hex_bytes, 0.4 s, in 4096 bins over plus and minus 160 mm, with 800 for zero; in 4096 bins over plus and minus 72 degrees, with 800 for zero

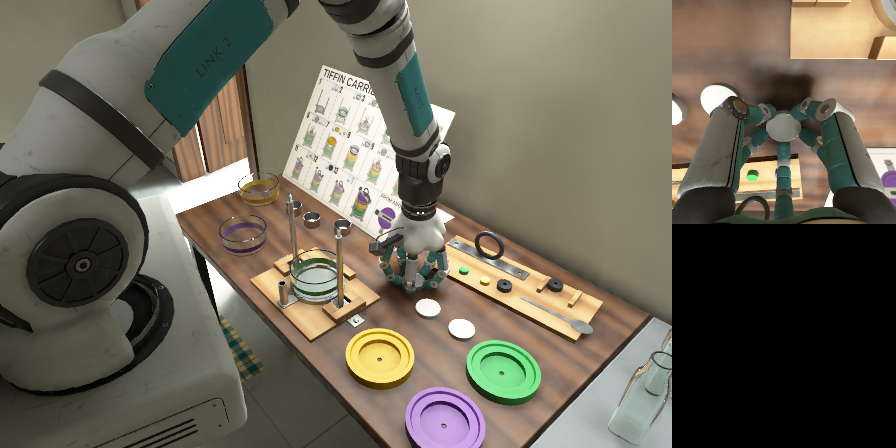R 130 610 689, 0 100 0, 27 0 96, 41, tips 0 -29 146, 27 -9 146, 17 22 146, -17 23 146, -27 -9 146. Base. Camera 1384, -2 57 82, 100 3 0

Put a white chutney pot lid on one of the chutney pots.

82481871E7FE80182DD63800800800800800800800800800800800800800800800800800800
